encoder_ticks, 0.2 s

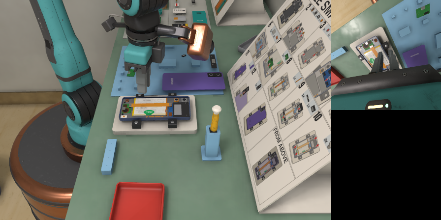R joints 26 -19 121 -2 81 -32, 398 -173 922, -7 -1 -100, -12 99 0, 17. Camera 679 -702 1364, -30 69 -66, 93 37 -3
2344,1827,3430,2026,2972,1679,17

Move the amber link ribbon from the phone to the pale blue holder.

2405,1828,3434,2003,2964,1481,17
